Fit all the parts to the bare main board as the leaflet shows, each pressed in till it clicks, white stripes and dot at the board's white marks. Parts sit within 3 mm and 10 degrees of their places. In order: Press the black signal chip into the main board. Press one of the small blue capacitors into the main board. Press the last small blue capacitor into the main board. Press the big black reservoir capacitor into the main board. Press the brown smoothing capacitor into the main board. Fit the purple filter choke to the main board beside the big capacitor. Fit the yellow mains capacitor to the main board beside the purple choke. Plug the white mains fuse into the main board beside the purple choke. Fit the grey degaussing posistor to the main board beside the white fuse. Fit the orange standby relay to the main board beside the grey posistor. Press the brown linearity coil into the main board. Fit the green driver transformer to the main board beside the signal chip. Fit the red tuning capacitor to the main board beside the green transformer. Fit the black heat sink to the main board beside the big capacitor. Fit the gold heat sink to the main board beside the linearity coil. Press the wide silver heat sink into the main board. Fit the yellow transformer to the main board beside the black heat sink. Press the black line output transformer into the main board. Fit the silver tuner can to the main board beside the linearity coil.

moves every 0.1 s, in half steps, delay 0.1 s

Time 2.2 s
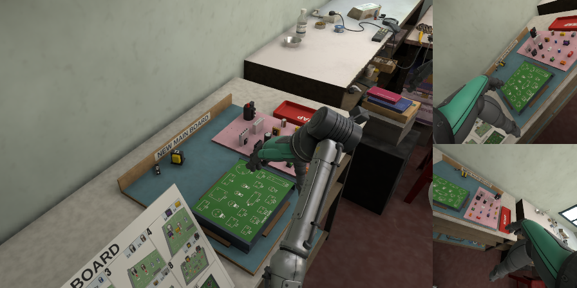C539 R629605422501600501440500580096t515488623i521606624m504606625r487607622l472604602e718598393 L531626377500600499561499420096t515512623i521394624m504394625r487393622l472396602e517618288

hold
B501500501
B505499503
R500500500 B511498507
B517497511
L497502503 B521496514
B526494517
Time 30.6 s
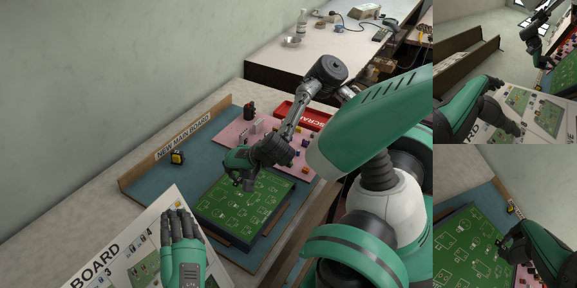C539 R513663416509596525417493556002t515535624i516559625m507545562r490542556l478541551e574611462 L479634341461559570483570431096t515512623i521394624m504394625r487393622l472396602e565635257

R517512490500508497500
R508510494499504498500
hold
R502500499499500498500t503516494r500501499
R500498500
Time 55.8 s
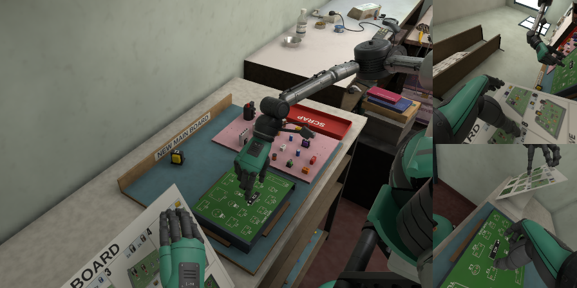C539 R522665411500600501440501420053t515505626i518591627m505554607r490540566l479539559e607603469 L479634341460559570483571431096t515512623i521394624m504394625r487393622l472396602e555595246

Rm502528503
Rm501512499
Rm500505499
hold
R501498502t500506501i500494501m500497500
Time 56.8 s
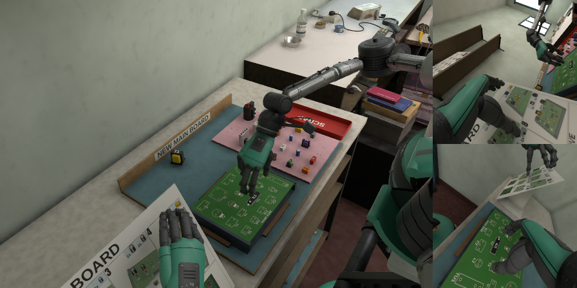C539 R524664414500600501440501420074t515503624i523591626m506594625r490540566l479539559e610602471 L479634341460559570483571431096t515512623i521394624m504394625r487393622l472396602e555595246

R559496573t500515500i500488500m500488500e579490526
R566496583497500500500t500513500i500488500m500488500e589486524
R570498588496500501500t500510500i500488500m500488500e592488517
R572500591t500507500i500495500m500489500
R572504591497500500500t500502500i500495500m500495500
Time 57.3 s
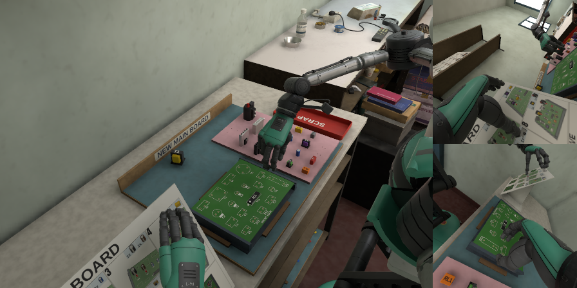C539 R539662433498600498440497420037t515522624i524573626m506575625r490540566l479539559e631600477 L479634341460559570483571431096t515512623i521394624m504394625r487393622l472396602e555595246

R570506588496498501500t500499500i500499500
R567510585t501506499i500494499m500497499r500500499
R559516576498500501500t500501500i500499500m500498500r500500501
R550522565t501505499i500497499m500497499r500500499
R537528547497500500500t500498500i500501500m500500501r500500501
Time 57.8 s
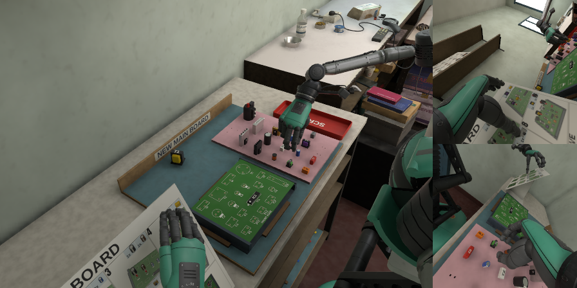C539 R558665456496600495441494420025t515527624i524567625m506568625r490540566l479539559e651598476 L479634341460559570483571431096t515512623i521394624m504394625r487393622l472396602e555595246

R527534533i500501500
R513532518e500500500
R505526506
R500512500
hold
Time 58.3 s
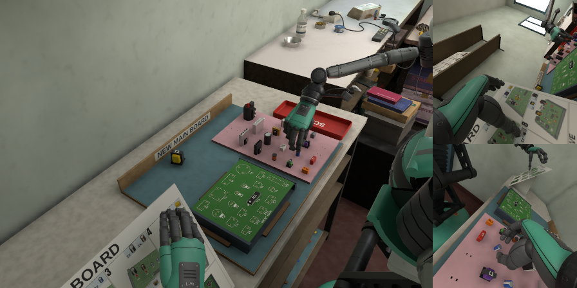C539 R563672462496600494441493420027t515526624i524568625m506568626r490540567l479539559e654598476 L479634341460559570483571431096t515512623i521394624m504394625r487393622l472396602e555595246

R500500500
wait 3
R500512497501500502500m500499499
R500522497501502502500t500507498i500497499m500495498r500500499l500500499
R500526497t500501501i500499501m500498500l500500501
R502520499t500506499i500498499m500498499l500500499
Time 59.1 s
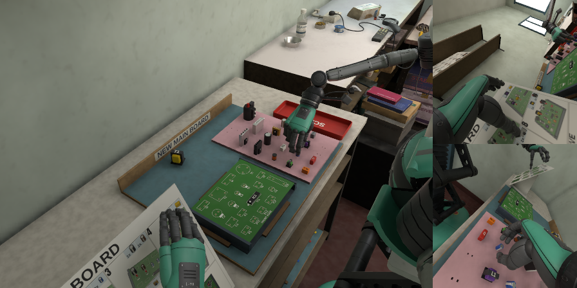C539 R563675462495600495440493420026t515526624i524567625m506567625r490540566l479539559e654599476 L479634341460559570483571431096t515512623i521394624m504394625r487393622l472396602e555595246

R500512500t501516496i499492498m500493498r500500497l500501498
Rt500502500i500498500m500499500r500500501l501500500
Rt501508498i499495499m500496499r500500499l500500499
Rt499489503i501504502m500505502r500500502l500500501
Rt500492502l500500501
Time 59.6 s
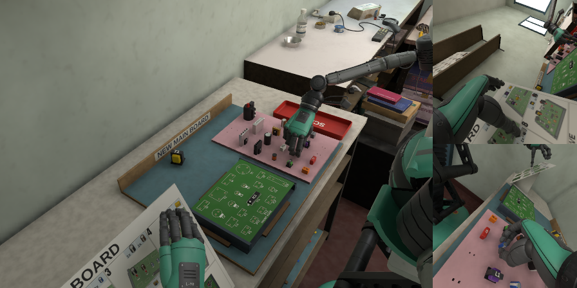C539 R563678461495600495440493420012t515536623i523562625m506562624r490540565l479539559e653600475 L479634341460559570483571431096t515512623i521394624m504394625r487393622l472396602e555595246

Rt499497502i501499501m500498501
Rt500504501i500495500
Ri500494500m500495500
Rt500505500i500496500m500496500
Rt500506498i499497499m500498499r500500499
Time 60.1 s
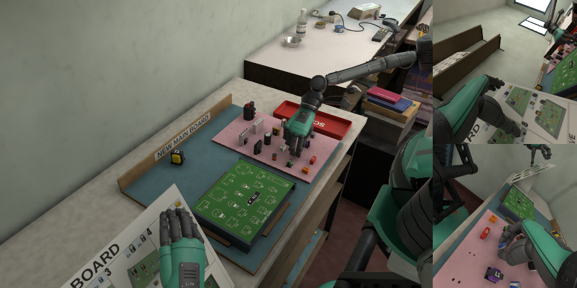C539 R563678461495600495440493420011t515534625i524560626m506560625r490540566l479539560e653600475 L479634341460559570483571431096t515512623i521394624m504394625r487393622l472396602e555595246

Rt500502499i500498499m500499500r500500499
Rt500503499i500498499m500499500
Rt501508498i499495499m500496499r500500498l500500498
Rt502514495i499493498m500493497r500500497l501500497
Rt502515495i498492498
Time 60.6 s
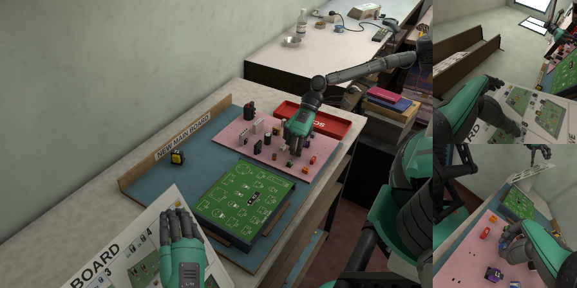C539 R563678461495600495440493420006t515537624i524558625m506558625r490540565l479539559e653600475 L479634341460559570483571431096t515512623i521394624m504394625r487393622l472396602e555595246

Rt501512496i499493498r500500497l501501497
R500496500t501512496i498492497r500500497
R500488500t501513495l500500498
R499478498500504500500r500500497l500500498
R495466494500514500500l500500498
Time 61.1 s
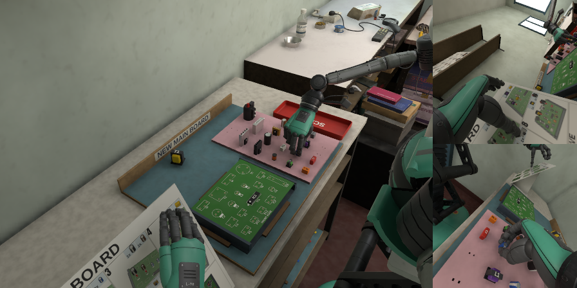C539 R563677461495600495440493420004t515538624i524557625m506557625r490540561l479540555e653600475 L479634341460559570483571431096t515512623i521394624m504394625r487393622l472396602e555595246

R486458488501524502500m500494497r500501497l500501498
R475458479501532502500l500501498
R466466468500536500500
R459476461500538500500
R455484459501538502500r500501499l500501499
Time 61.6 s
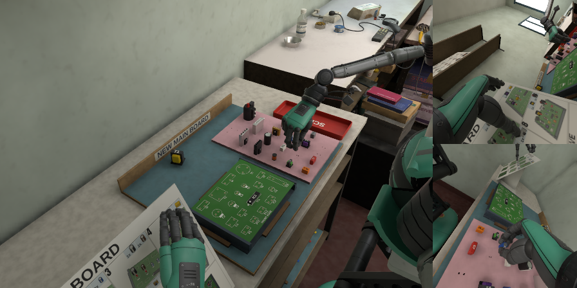C539 R558668457494600497424493435004t515538624i524557625m507557624r490541557l478541552e657597475 L479634341460559570483571431096t515512623i521394624m504394625r487393622l472396602e555595246

R455488459500538503500
R455490459498538501500
R455494456500538500500r499502499
R454498454500540500500e455510506
R454498457501540502500
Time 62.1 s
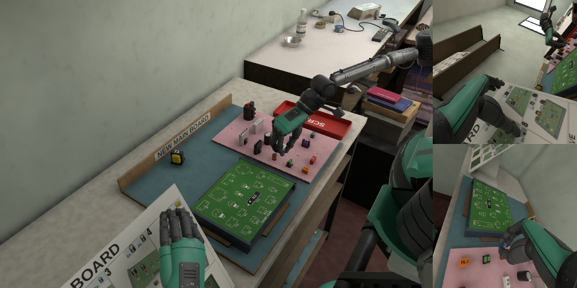C539 R547665447493600499407493464004t515538624i524557625m507557624r490542556l478542551e650598476 L479634341460559570483571431096t515512623i521394624m504394625r487393622l472396602e555595246

R453498460501538502500
R454498457501538502500
R454498457500540500500
R452498458500540500500
R453500460503540500500
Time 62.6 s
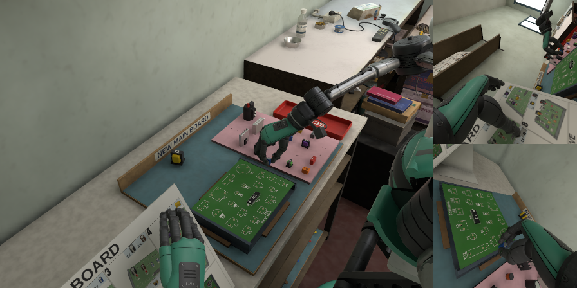C539 R534665436493600502400493498004t515538624i524557625m507557624r490543556l478542551e636605476 L479634341460559570483571431096t515512623i521394624m504394625r487393622l472396602e555595246

R453500460503540500500
R455500459502540499500e416532467
R454502457502538499500e413526463
R454502457502538499500
R454504457502538499500
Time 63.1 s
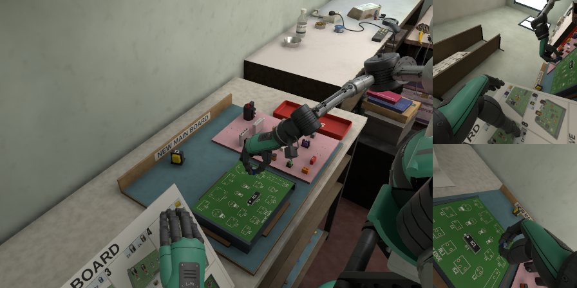C539 R522665426494600506406493532004t515538624i524557625m507557624r490543556l478542551e615614469 L479634341460559570483571431096t515512623i521394624m504394625r487393622l472396602e555595246

R456504460500538500500
R459510465500534500500
R469512471502528499500
R483514483502516499500
R492514493501508502500
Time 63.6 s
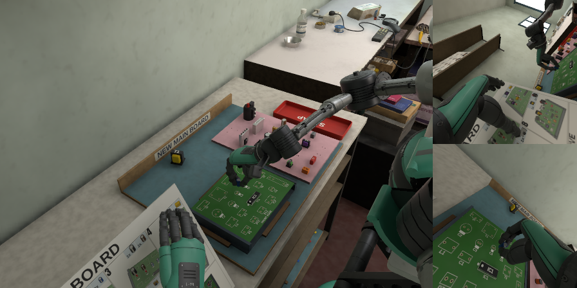C539 R511667417497600507420493560004t515538624i524557625m507557624r490543556l478542551e597620455 L479634341460559570483571431096t515512623i521394624m504394625r487393622l472396602e555595246

hold
hold
Rt502513496m499494497
hold
hold
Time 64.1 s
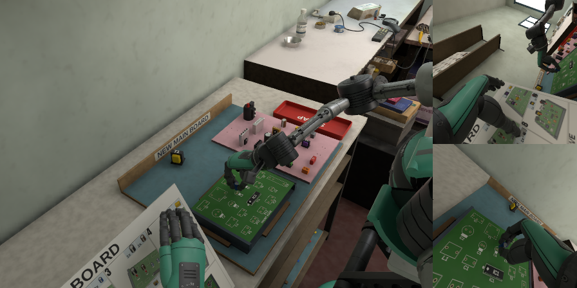C539 R510669416497600508422493563004t515538624i524557625m506557624r490543556l478542551e595621453 L479634341460559570483571431096t515512623i521394624m504394625r487393622l472396602e555595246

R503504500498500501500
R504508502498502504500
R504512502496502505500
R502510503496502505500
R501508502498502504500
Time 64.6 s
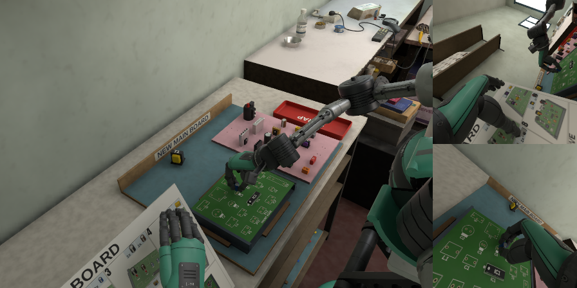C539 R511670416495600507423492563004t515538624i524557625m506557624r490543556l478542551e597622453 L479634341460559570483571431096t515512623i521394624m504394625r487393622l472396602e555595246

R500506500e502498503
R500506500e500496503
hold
hold
R500504500
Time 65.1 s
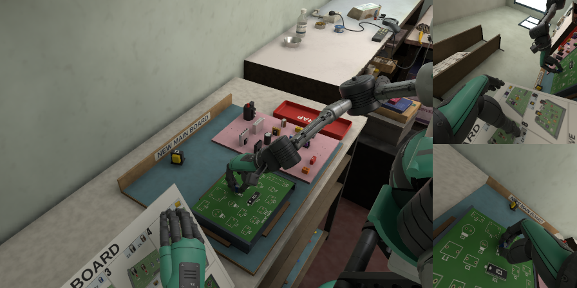C539 R511672416493600506424491564004t515538624i524557625m506557624r490543556l478542551e597622454 L479634341460559570483571431096t515512623i521394624m504394625r487393622l472396602e555595246

hold
hold
hold
R500508500t503520492i498489496m500491496
R500514500t503524490i498487495m500489495
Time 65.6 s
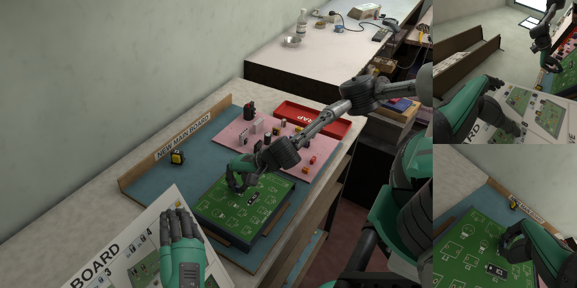C539 R511672416493600506424491564004t515538624i524557625m506557624r490543556l478542551e597622454 L479634341460559570483571431096t515512623i521394624m504394625r487393622l472396602e555595246

R500518500t503525489
R501522502m499488494
R501526502
R501526502
R500522503499500498500
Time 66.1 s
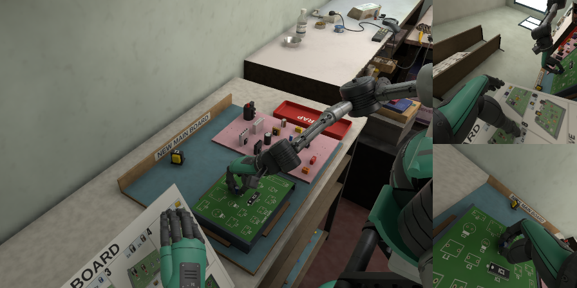C539 R511674416492600506424490564001t515540623i525555625m505557624r490543556l478542551e598623453 L480634341460559570483571431096t515512623i521394624m504394625r487393622l472396602e555595246

hold
hold
R500514503
R500504503
R498500504
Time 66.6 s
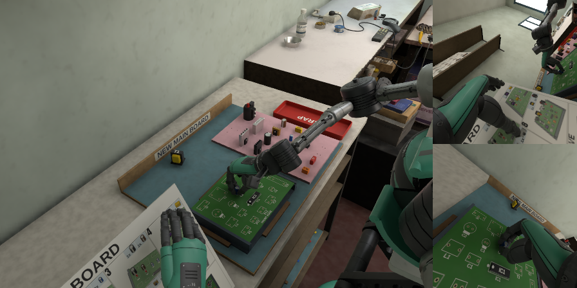C539 R511674416492600506424490564000t515541623i525555625m505557624r490543556l478542551e598624453 L480634341460559570483571431096t515512623i521394624m504394625r487393622l472396602e555595246

R498496504
Rt504524489i496489495m501489495
hold
hold
R498498501
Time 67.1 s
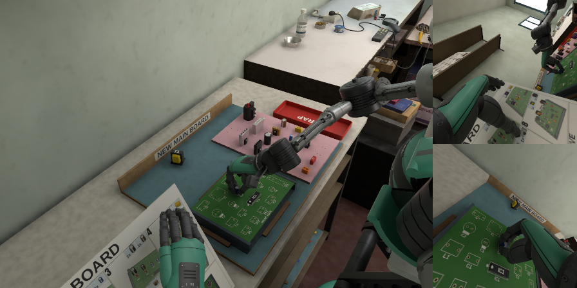C539 R511673416493600505424491564001t515540623i524556625m506557624r490543556l478542551e598623453 L479634341460559570483571431096t515512623i521394624m504394625r487393622l472396602e555595246

hold
hold
R497500500t501512495i498493497m499494497
R497502500t500499500i500499500m500499500
Ri500501500m500501500
R498500501t500499500i500502500m501502500
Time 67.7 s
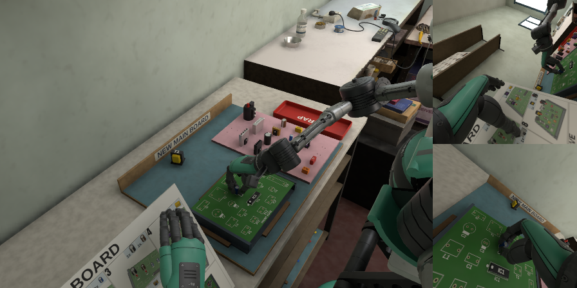C539 R511673416493600506424491564003t515539623i525556625m506557625r490543556l478542551e598623453 L479634341460559570483571431096t515512623i521394624m504394625r487393622l472396602e555595246

Rt500499500i500503500m501503500
R498502501t500498500i500503500m500504500
R500500500t500491500i500509500m500509500r500498504l501498502
Rt500489500i499508500m500508500r500499504l500499503
R500500500i499506500m500504500r500498507l501498506
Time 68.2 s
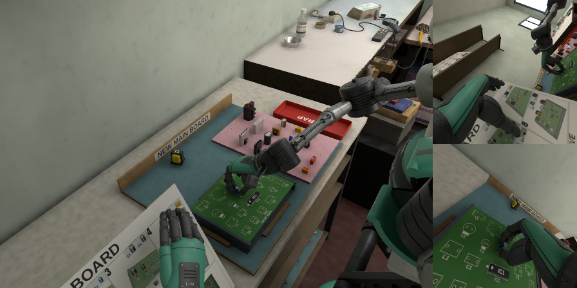C539 R511674416493600505424491564015t515533624i525563625m506564625r490542558l478541552e598624453 L479634341460559570483571431096t515512623i521394624m504394625r487393622l472396602e555595246

Rt500496501m500500501l500500504
Rr500500504
Ri500499500r500500502l500500502
R500498500r500500502
R500496500
R500490500r500500502l500500501
